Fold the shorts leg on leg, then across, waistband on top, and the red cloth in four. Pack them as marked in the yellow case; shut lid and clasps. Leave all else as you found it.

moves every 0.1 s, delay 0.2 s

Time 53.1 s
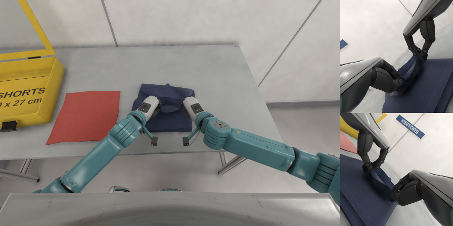C558 R515635338485588544473453584000t519545622i521557626m505549622e595595264 L486635339517588544467547418000t520455622i522443626m506448624e418608246 E500558

hold
hold
R500500501
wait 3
R500504497 L500504497
R501508494 L499508495
R501509493 L499510493
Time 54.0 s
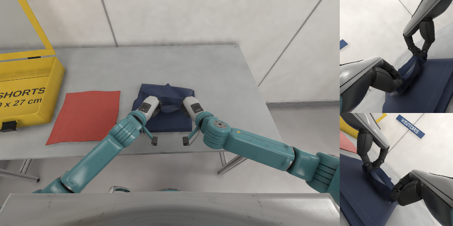C558 R515635338485588544473453584000t519545622i521557626m505549622e595595264 L486635339517588544467547418000t520455622i522443626m506448624e418608246 E500558

R500509494501499500500 L499510493
R500510494 L499510493
R500510494 L499509494
R500506496 L500505496
hold
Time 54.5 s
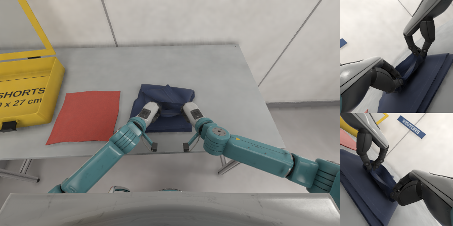C558 R515640335485588545472453583000t519545622i521557626m505549622e594597260 L485640335517588544467547418000t520455622i522443626m506448624e419609241 E500558

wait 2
Rt500523488i499477489m500496498 Lt499476488i497523490m499507496
Rt499511495i499486494m499501500 Lt497489495i498514494m499502498
R501499499499501500500t497492501i500500498m499511502 L500500500499500500500t496507501i499499499m499492501
R501498499t497491503i501500500m499509503 L499499500t496508502m500494501
R500498500498500499500t497483503i501505500m500515503 L499498500499500500500t495515502i499494499m500489501
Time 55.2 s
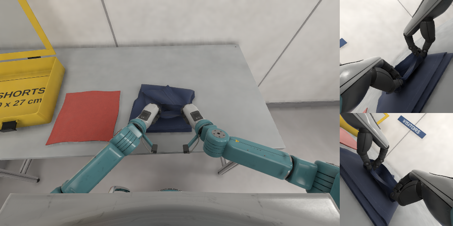C558 R515641334485588544472453584000t518545622i520558626m504551623e594597260 L485641335517589543467547418000t519457622i522443626m504446624e419609241 E500558

R500497500t498490502i501504501m500506502 L500497500499500501500t497510502i500496500m500496501
R500496500499500499500t499490500i500508500m500508500 L500496500498500501500t499509500i500492500m500493500
R500495501498500500500t500499500i500501500m500500499 L500495500498500501500t500502500i500498500m500498500
R500494502494500498500t500496500i500505500m500505500 L500495502494500502500t500505500i500493500m500493500
R501494504489501496500t500499500i500502500m500501500 L500494504489500504500t500502500i500498500m500498500
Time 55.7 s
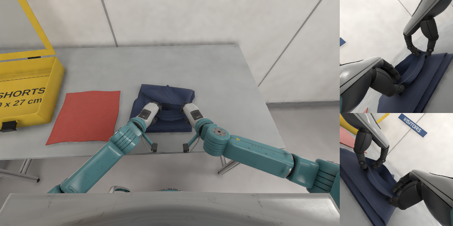C558 R515639334486590542472456585021t515528625i521564626m504565625e595596262 L485639335516590541467544417021t515471624i521436625m504436625e418609243 E500558

R500492506486500496500t500493500i500507500m500507501e498486525 L500492507487500505500t500507500i500493500m500493500
R500490508485500495500t500499500i500501500m500501500e497483528 L500490508486500505500t500502500i500498500m500498500
R501488510485500495500t500494500i500506500m500506500e495483528 L500489510485500506500t501506500i500494500m500494500e504490537
R501488511486500495500t500499500i500501500m500501500e494484526 L500488512485501506500t501502500i500498500m500498500
R501488511487500496500t500494500i500506500m500506500 L500487512487501505500t500507500i500493500m500493500
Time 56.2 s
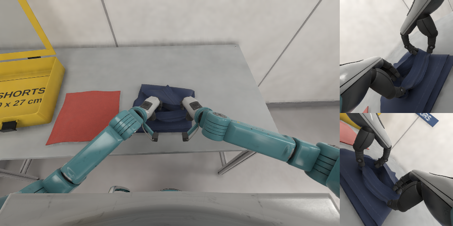C558 R516636336493597522470477593029t515525625i521569626m504569626e594589274 L485636337509597522464524410031t515476625i521430625m504430625e419606258 E500558

R502489510488500496500t501499500i500501500m500501500 L500488511489500504500t500502500i500498500m500498500
R502491508491500497500t501494500i500506500m500506500 L500491508492500503500t500507500i500494500m500494500
R501493506494500498500t500490500i500510500m500510500 L500494506494500502500t500510500i500490500m500490500
R500496503497500499500t500484500i500515500m500515500 L500496503t500515500i500485500m500485500
Rt500482500i500517500m500517500 Lt500517500i500483500m500483500
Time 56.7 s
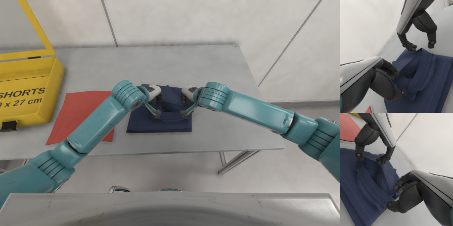C558 R517630341499600502469498595042t515519625i521575626m504576626e590583283 L484630341501600502463502407045t515483625i521423625m504423625e423601271 E500558

Rt500486500i500513500m500513500 L500500500i500489500
R500500500500500500500i500507499 L500500500500500500500m500494500
hold
hold
L500500500
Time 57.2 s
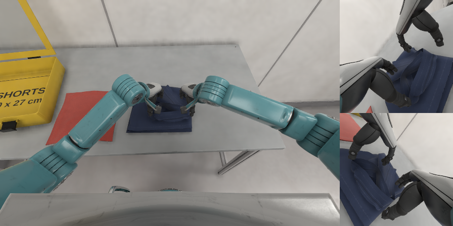C558 R517629341500600500469500595082t515498625i521595625m504595626e590583284 L484630342500600500463500407083t515502625i521404625m504404625e423600272 E500558

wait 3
R500500500500502500500 L498500500
R500500501500505500500 L497499499t500499500i500501500m500501500
R500501501500509500500 L495498498t500497501i500503501
R500502501500512500500t500501500 L494497498t500499500i500501500m500502500
R500503502500514500500t500502501i500497501m500499500 L492497498t500497500i500502500m500501500
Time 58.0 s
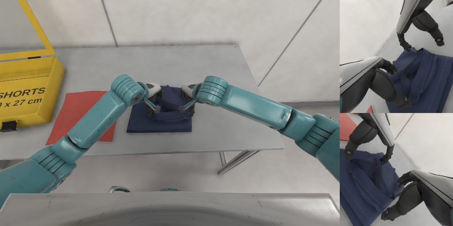C558 R517630341500600500476500597083t515498625i521595625m504596626e589584284 L483629342500600500463501407081t515501625i521406626m504405625e422600271 E500558

R501503502500516500500t500500499i500499501 L491497497499499501500t500491501i500506501m500503500
R501505501500517500500t500501500i500498501 L491497496t500501500i500499500m500501500
R500506501500516500500t500507501i500495501m500498500 L491496496t500494500i500504500m500503500
R499508501500514499500t501515501i499490500m500495499 L491496496t500504499i500497499m500499500
R498511500500512499500t501514501i499491500m500495500 L491497495t500498500i500501500m500502500
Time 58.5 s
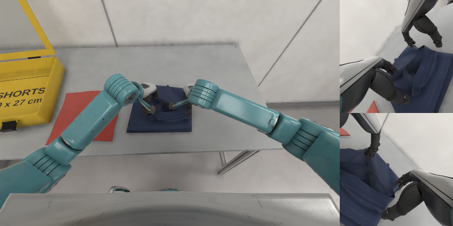C558 R517632342499600500507500600075t515502625i521591627m504594626e582588283 L478627340499600500463500407072t515496625i521410626m504408625e419600270 E500558

R497513499500510500500t500493499i500506499m500502500 L492498495t500504499i500497500m500499500
R497513500500508500500e490504499 L493498495
R497511500500506500500e492502500 L495498497
R498508500501504500500t500496499 L496499498
R499505500
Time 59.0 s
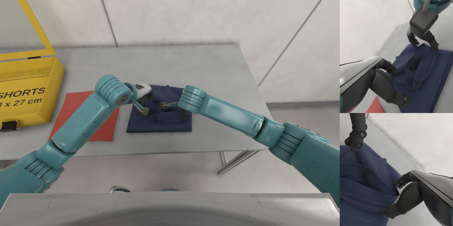C558 R516638342500600500522500597080t515499625i521594626m504594625e576591283 L475626338499600500463499407077t515499624i521407626m504407625e415600268 E500558

R500502500500501500500
hold
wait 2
R499500499t500502500i500498500m500497500
R498500498t500503500i500499500m500499500
R497500498t500515501i500491501m500495500
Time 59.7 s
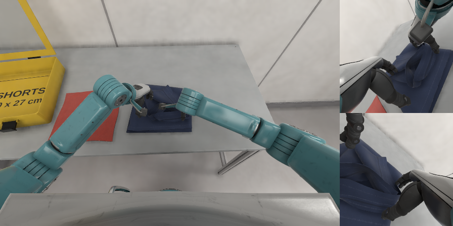C558 R516639342500600500524500597080t515499625i521594626m504594625e575591282 L474626337499600500463499407077t515499624i521407626m504407625e415600268 E500558

R497500498t500503500i500496500
R497500498t500506500i500493500m500491500
R497500498t500502499i500492499
R498500498t500509500i500490500m500490500
R498500498t500505500i500498500m500497500
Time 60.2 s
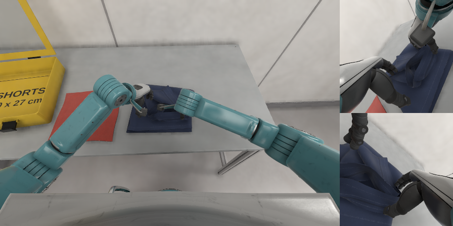C558 R514639341500600500524500597064t515508625i521586626m504587625e574592282 L474626337499600500463499407077t515499624i521407626m504407625e415600268 E500558

R498500498t500500499i500499500m500498500
R498500498t500503500i500495500m500495500
R498500497t500509500i500489500m500489500
R498500497500499499500t500504500i500498500m500498500
R499499497t501516497i500491498m500495498
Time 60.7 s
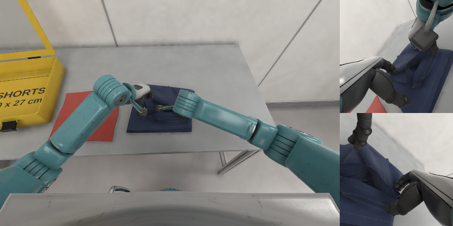C558 R513639340500600500524500597049t515514624i521578626m504579626e573592282 L474626337499600500463499407077t515499624i521407626m504407625e415600268 E500558

R499499498500499500500t500502500i500495500m500495500
R499500498t500506500i500489500m500489500
R499500497500499500500t499507501i500490501m500489501
R499500497500499500500t500510500i500489500m500488500
R500500498500499500500t500503500m500494499
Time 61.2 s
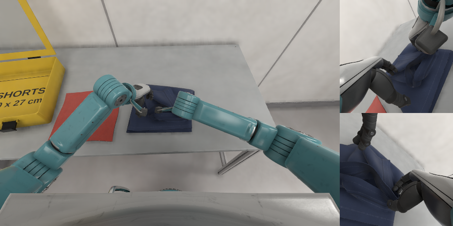C558 R513639339500600500522500597027t516525624i521566626m504568626e573592281 L474626337499600500463499407077t515499624i521407626m504407625e415600268 E500558

R500500499500499500500t500503500i500493499m500494499
Rt500503500i500494500m500494500
Ri500494500m500495500
Rt500505500i500494499m500495500
Rt500505500i500493498m500494500
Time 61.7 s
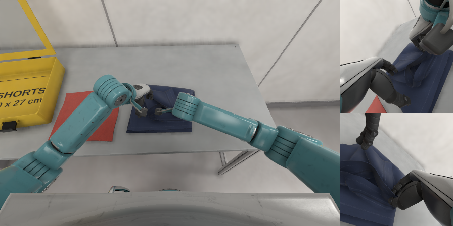C558 R512639338500600500521500598006t515533624i521553626m504556626e574592281 L474626337499600500463499407077t515499624i521407626m504407625e415600268 E500558

Rt500506500
Rt500507500m500494500
Rt501513496i499492497m501495497
Rt503527490i498483493m501490495
Rt505538481i496475487m502486492
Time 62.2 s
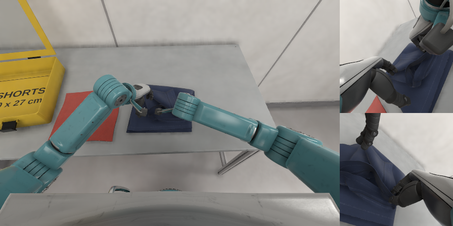C558 R513639338500600500521500598000t515535626i522551626m504550626e574592281 L474626337499600500463499407077t515499624i521407626m504407625e415600268 E500558

Rt505538481i497474487
hold
Rt506538481
Ri496476487
R500500499500499500500t506539481
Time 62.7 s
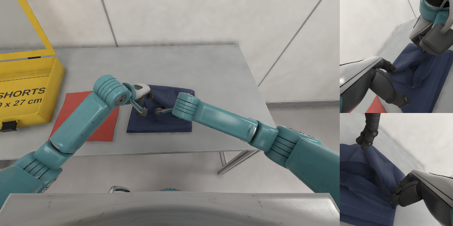C558 R512639338500600500521500598000t513536625i522548625m503548625e574592281 L474626337499600500463499407077t515499624i521407626m504407625e415600268 E500558

R501498498501497500500
R501497497502495500500
R502495496503493500500m503487493
R502493495505491500500
R503492494506489500500
R503491493507487500500
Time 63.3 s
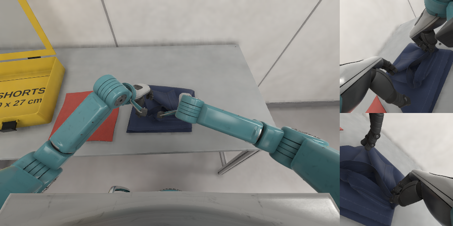C558 R513636336500600507509494599000t513537625i522548625m503548626e578592280 L474626337499600500463499407077t515499624i521407626m504407625e415600268 E500558

R503491493506488500500
R503492494505490500500e518494498
R502495496504492500500e514494499
R502496498503495500500
hold
